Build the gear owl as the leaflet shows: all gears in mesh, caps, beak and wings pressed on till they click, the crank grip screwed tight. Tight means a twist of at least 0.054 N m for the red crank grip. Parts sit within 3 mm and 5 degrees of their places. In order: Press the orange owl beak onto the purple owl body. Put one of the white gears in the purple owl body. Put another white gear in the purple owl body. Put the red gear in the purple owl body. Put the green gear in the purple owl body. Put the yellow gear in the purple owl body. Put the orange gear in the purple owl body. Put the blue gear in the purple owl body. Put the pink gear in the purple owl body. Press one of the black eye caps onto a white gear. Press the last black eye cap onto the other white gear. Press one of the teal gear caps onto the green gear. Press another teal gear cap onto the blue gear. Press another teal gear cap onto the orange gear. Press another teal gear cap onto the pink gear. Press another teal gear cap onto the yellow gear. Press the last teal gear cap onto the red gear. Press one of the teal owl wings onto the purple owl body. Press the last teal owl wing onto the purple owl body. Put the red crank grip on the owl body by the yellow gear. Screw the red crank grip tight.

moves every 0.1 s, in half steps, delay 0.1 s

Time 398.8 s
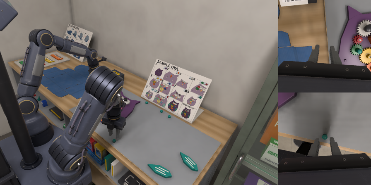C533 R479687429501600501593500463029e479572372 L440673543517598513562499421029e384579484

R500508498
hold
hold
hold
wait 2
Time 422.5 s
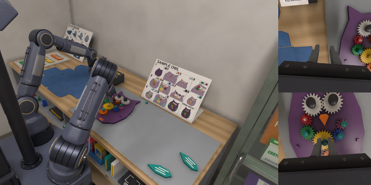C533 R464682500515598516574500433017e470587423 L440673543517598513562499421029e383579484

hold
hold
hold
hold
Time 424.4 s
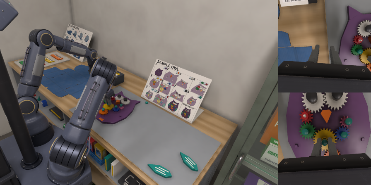C533 R463686499514598516575500433017e469588424 L440673543517598513562499421029e383579484

R500516498
R500518498
hold
R500516496
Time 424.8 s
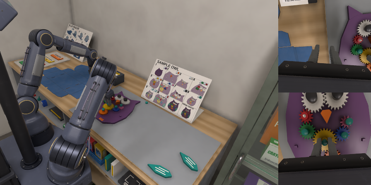C533 R463686500514598516574500433017e469589424 L440673543517598513562499421029e384579484

R500506496
R500498496
R500496496
hold
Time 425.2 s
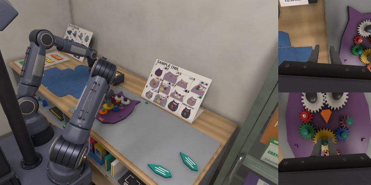C533 R463686500514598516575500433017e469589424 L440673543517598512562499421029e384579484

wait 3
R500494496500500500510
R500494496500500500508
hold
hold
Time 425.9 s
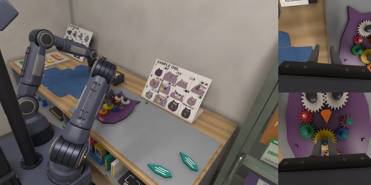C533 R463686499514598516575500433018e469588424 L440673543517598512562499421029e383579484

hold
hold
R498492498
R498476498
R511466487500506500530 L509498495
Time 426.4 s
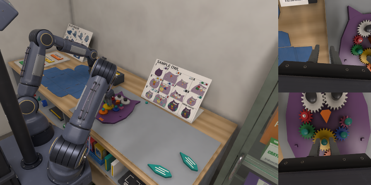C533 R463685499514598516574500433025e469588424 L440673543517598513562499421029e383579484

R534464470500518502500 L523500491502500498500
R558474446498528502500 L550504483502500496500
R574486430498534504500 L579506477504500496500
R581496422498536504500 L602508471505500494500
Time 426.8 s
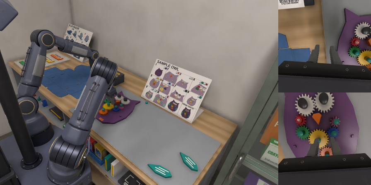C533 R469679494515598514567500425039e471584417 L445674542518597513562499421029e386580484

R587500419498540504500 L612508468505500494500
R585500421498540504500 L610508468505500492500
R583500423498538504500 L610508468505500492500
R581498422498536504500e530492451 L610508468505500492500
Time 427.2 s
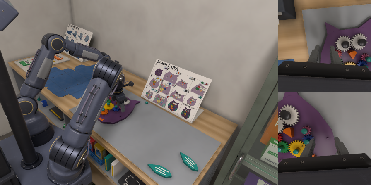C533 R487679478515599508544501410055e476580406 L467676536521596516562500421029e399584483

R583498421498538504500 L610508468505500492500
R585500419498538504500 L610508468505500492500
R583500423500538504500 L608508470505500494500
R581498424499538506500 L610508470505500494500
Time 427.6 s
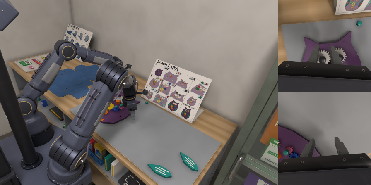C533 R504679462513599503518500402055e482578396 L490678530526595519562499422029e414591480

R581498422500538504500 L610508470507500493500
R581498424500538504500 L608512470507500493500
R583498423500538504500 L606516472505500492500
R585498423500538504500 L589528476505502492500
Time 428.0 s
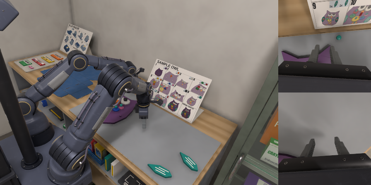C533 R521679447510599500491501400055e485577388 L513680524529593523562500422029e429604476

R583498423502538504500 L558540484
R581498424502540504500 L529538491502500496500
R581498424502540504500 L508522499
R581498424502538504500
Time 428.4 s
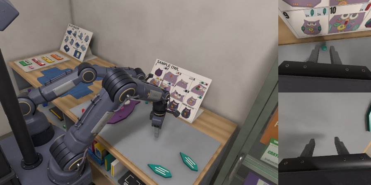C533 R539679431506600498464501407055e489579383 L527687520532592525562500421029e438618474

R583498423502538502500 L496500502
R581500424502538502500
R580500428502538502500
R581506426504538502500e546540487
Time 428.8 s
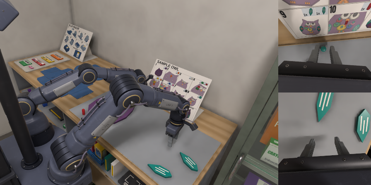C533 R557679415503600498440500420055e495583380 L527688520532591525562500421029e438618474

R578518428504536502500
R563534441502532502500
R538546466502526500500
R514540485502516500500
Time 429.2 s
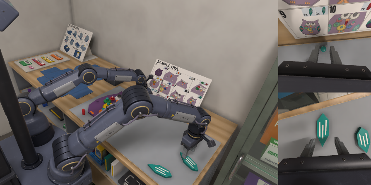C533 R573683401500600500421500438055e504592378 L527688520532591525562500421029e438619474

R502524496
R498508500
hold
hold
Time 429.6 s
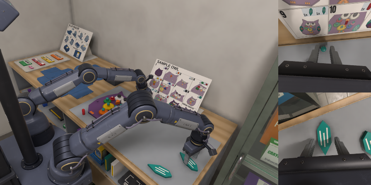C533 R575689399499600501417500444055e507596379 L527688521532591525562500421029e438618474

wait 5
R496496502 L494498501
hold
R496496502
hold
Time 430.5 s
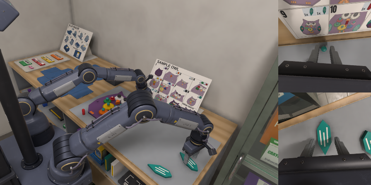C533 R575689399499600501417500444055e507595379 L527688521532591525562500421029e438618474

hold
L496514500
L496528502
L496530502
L498520502
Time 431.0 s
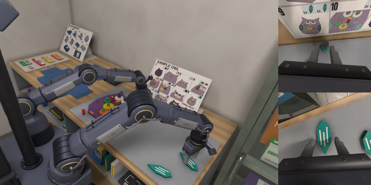C533 R575689399499600501417500444055e507595379 L527691521532591525562500421029e438619474

hold
hold
hold
L496498498500502500471
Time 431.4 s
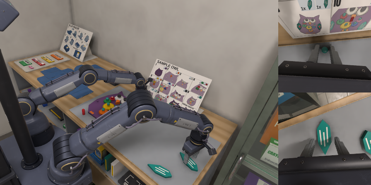C533 R575689399499600501417500444055e507595379 L527694521532591525562500421029e439621475

hold
hold
hold
hold
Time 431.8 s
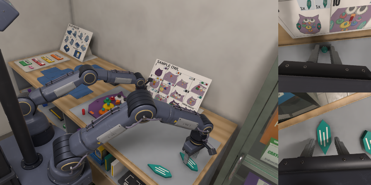C533 R575689399499600501417500444055e507595379 L527694521532591525561500421027e439620475

hold
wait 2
L496492500
L496480500
L494462499
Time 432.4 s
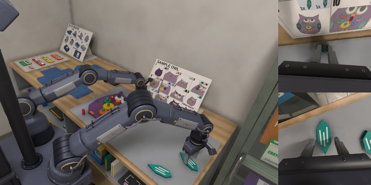C533 R575689399499600501417500444055e507595379 L527694521532591525561500421017e439620475

L486444500
L464434500
L434436501
L407448502e437396491
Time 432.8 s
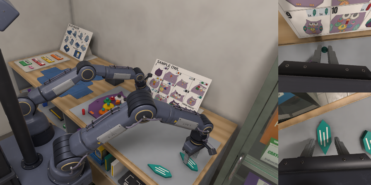C533 R575689399499600501417500444055e507595379 L524684521533591525561500421017e435613474

L391468500e431404490
L387486502e428420496
L387496502e427434502
L387498502e427442502
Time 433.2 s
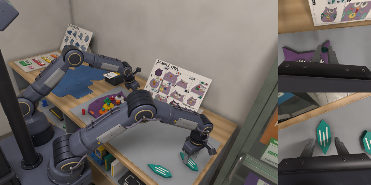C533 R575689399499600501417500444055e507595379 L504677521533591525561500421017e421592473

L387498502e427450502
L383500501e425456502
L385502501e427460502
L403514501e443474504
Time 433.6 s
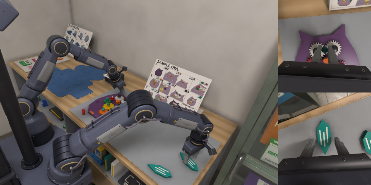C533 R575689399499600501417500444055e507595379 L481677521533591525561500421017e405581473

L433528503e471490509
L466532500e497504510
L486520500e505504507
L496510500e506504503
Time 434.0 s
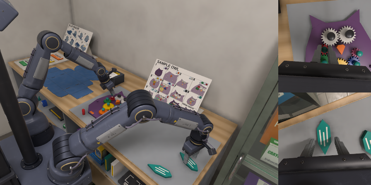C533 R575689399499600501417500444055e507595379 L467681522533591525561500421017e397578474

Le504502502
hold
hold
hold
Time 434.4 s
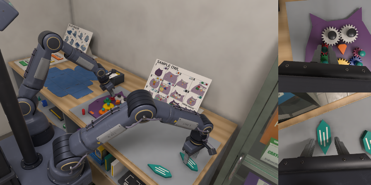C533 R575689399499600501417500444055e507595379 L467683522532591525561500421017e398578474

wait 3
L496500498502498498500
L496504498
L496508498
L496512500
L496516500
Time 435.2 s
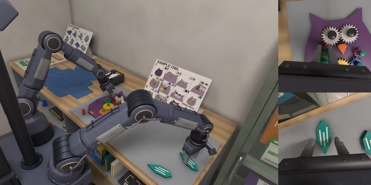C533 R575689399499600501417500444055e507595379 L466684521533591526562500421017e399578473

L498514500
L498514500
L498516500
hold
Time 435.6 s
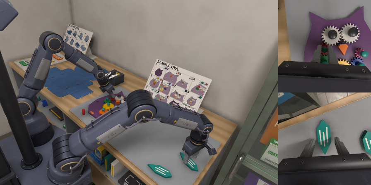C533 R575689399500600501417500444055e507595379 L466685521533591526562500422017e400579474

L496514500500500502500
L496506500
L496496500
L496494500
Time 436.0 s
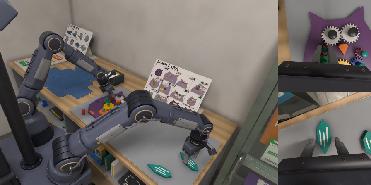C533 R575689399499600501417500444055e508596379 L466685521533590527562501421017e400579474

hold
hold
hold
hold
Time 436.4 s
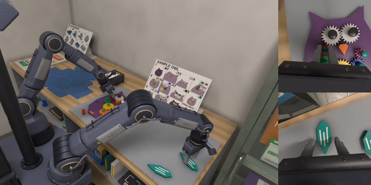C533 R575689399499600501417500444055e507595379 L466685521533591526562500421017e399579474

R498516500498502498500
R498530500
R498532502 L498494500
R498520500
hold
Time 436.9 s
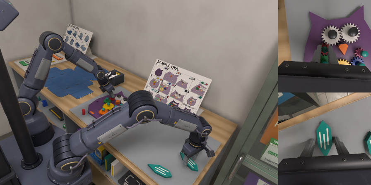C533 R575694400500600500417500445055e509597380 L466685521532591526562500421017e399578474

hold
hold
R498498500500500500460 L498494500500498498510
R498498500500500500460 L498494500500498498508
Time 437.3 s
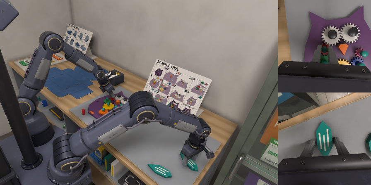C533 R575695400500600500417500445055e509597380 L466685521533591526562500421017e399578474

R496498500500500500460
R496498500
R498498500500500498460
R498498500500500500490 L494502497500500502500
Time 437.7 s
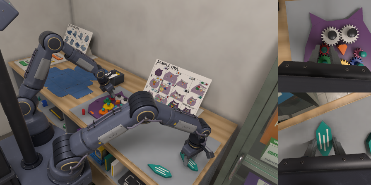C533 R575695400500600500417500445042e509597380 L467684522533591526562500422025e399578474

R498492500500500500490 L496494500
R498482500500500500490 L498478500
R494460501500496498500 L487458505498494502504
R487438507500486500500 L471442511495486506500
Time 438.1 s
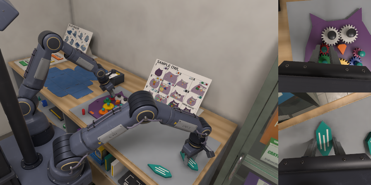C533 R575693400500600500417500445042e509597380 L466682521532591526562500422025e398578473

R469430523500478500500 L445446522491476511500
R445436546500472500500 L420466533487472513500
R422450564500468500500 L400484545485468512500
R411468573498466500500 L390496548485466512500
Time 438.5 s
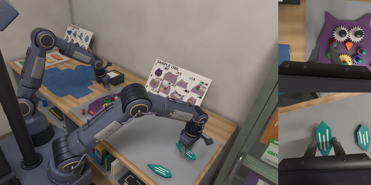C533 R567680406501600500427501432042e502589379 L454673527521595524575500433029e392574471

R411488573498468500500 L394500545485468512500
R411496573500468502500 L396500545483468512500
R407498574502468502500 L394500547483468510500
R409498574500468500500 L394502545483468508500
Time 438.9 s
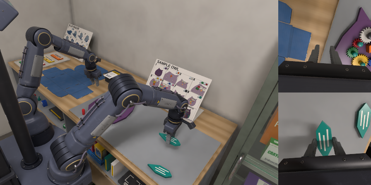C533 R549678421500600500445500416042e494582380 L433673536509598516588500453029e386574474

R409498574500468500500e481488512 L397500543481468508500
R409498576500468500500 L399500541481468506500
R409498572500468500500 L418500533485474504500
R407498574500468500500 L439500523490482503500
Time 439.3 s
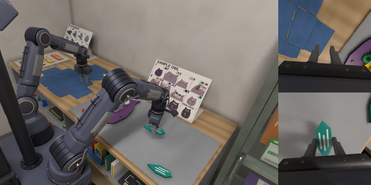C533 R531678437501600500465500406042e489579383 L412673545502600504596499474029e382576480

R409498572500468502500 L466498514494490503500
R411500573500468502500 L485498504
R409500574500466500500
R411498573502468500500
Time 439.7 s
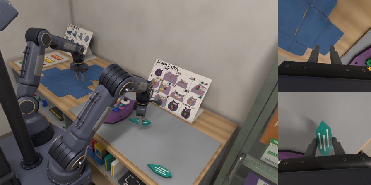C533 R512678452501600499488499401042e485578390 L406673548500600500598500480029e380578483

R411498573502468500500
R409498574500468500500
R409500574500468500500
R411498573500468500500
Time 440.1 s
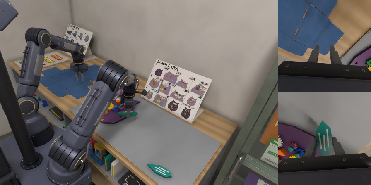C533 R494678468501600499511499401042e482579399 L406673548500600500598500480029e380578483

R411498573500466502500e485522559 L500498498
R409498574502466502500e483526561
R411500575502468500500
R409500574502468500500
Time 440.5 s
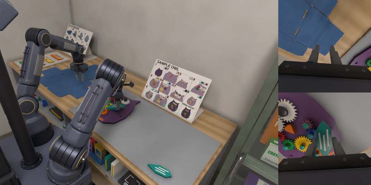C533 R475678483500600500535500406042e478583411 L406673548500600500598500480029e380578483

R411498573500468500500
R409498572500468500500
R411500573500468500500
R414502571502468500500
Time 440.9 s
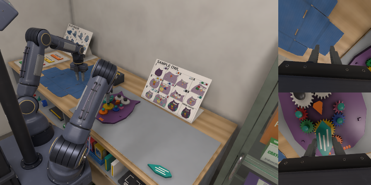C533 R456678499501600499555499416042e470590425 L406673548500600500598500480029e380578483

R420512566502470500500
R432524553502474500500
R454538535500482500500
R480546516500490500500
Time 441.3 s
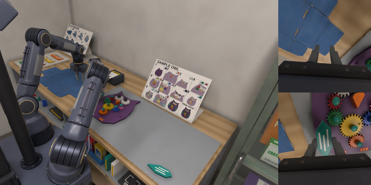C533 R441681512501600500571499429042e460599438 L406673548500600500598500480029e380578483

R498542502
R502524496502500500500
R500508496
hold
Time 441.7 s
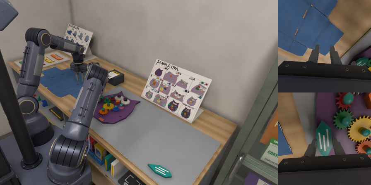C533 R440688513501600500572499431042e458604441 L406673548500600500598500480029e380578483

hold
hold
hold
R500498498
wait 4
R502498496 L502498496
R503500494
L503498494
